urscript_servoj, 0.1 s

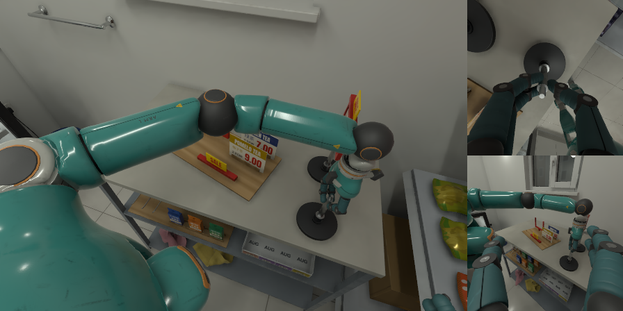R joints 9 53 33 137 124 -59 55, 321 -195 1171, 33 94 -7, 94 -33 8, 126, tips 0 -75 146, 12 74 147, -12 74 147. L joints 100 21 -74 56 -91 90 -67, 561 -12 945, 1 1 -100, -52 -85 -2, 4, tips 0 11 144, 12 -10 146, -12 -10 146. Torso joints 470. Base. Camera 177 -114 1487, 38 53 -76, 82 -57 1
servoj([0.1532, 0.9227, 0.5742, 2.3935, 2.1664, -1.0371, 0.9634]) # right
rq_move(0) # right
set_thumb([0.000, -0.075, 0.146]) # right
set_index([0.012, 0.074, 0.147]) # right
set_middle([-0.012, 0.074, 0.147]) # right
servoj([1.7514, 0.3736, -1.2844, 0.9778, -1.5882, 1.5657, -1.1629]) # left
rq_move(247) # left
set_thumb([0.000, 0.011, 0.144]) # left
set_index([0.012, -0.010, 0.146]) # left
set_middle([-0.012, -0.010, 0.146]) # left
set_torso([0.470])
set_base([0.000, 0.000, 0.0000])

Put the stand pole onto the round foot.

servoj([0.1528, 0.9227, 0.5756, 2.3944, 2.1669, -1.0371, 0.9639]) # right
servoj([1.7515, 0.3781, -1.2898, 0.9898, -1.5842, 1.5675, -1.5305]) # left
rq_move(255) # left
set_thumb([0.000, -0.004, 0.137]) # left
set_index([0.012, 0.001, 0.141]) # left
set_middle([-0.012, 0.001, 0.141]) # left
set_base([0.000, 0.000, 0.0002])
